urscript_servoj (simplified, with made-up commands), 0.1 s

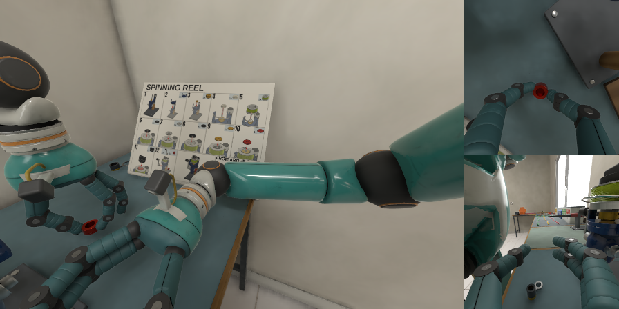R joints 26 34 -36 94 129 -73 -2, 290 -7 94, -38 93 0, 93 38 0, 34, tips 0 -27 145, 12 25 147, -12 25 146. L joints 105 18 -112 66 -64 58 136, 494 -28 43, -1 -1 -100, 24 97 -2, 31, tips 0 16 146, 12 -18 147, -12 -48 147. Torso joints 486. Base. Head -46 26. Camera 172 -66 272, 63 -65 -43, -72 -70 0
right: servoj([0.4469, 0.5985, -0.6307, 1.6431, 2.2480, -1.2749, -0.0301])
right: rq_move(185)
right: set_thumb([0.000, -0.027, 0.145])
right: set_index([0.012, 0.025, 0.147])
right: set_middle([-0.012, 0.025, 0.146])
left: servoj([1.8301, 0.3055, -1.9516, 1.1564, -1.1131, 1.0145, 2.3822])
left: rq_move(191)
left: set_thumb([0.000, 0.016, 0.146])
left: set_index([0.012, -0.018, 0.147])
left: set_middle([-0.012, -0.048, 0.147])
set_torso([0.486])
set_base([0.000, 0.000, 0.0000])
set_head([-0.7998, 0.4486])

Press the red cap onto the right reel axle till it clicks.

right: rq_move(186)
right: set_thumb([0.000, -0.027, 0.146])
right: set_middle([-0.012, 0.025, 0.147])
left: rq_move(221)
left: set_thumb([0.000, 0.009, 0.143])
left: set_index([0.012, -0.008, 0.144])
set_base([0.000, 0.000, -0.0003])
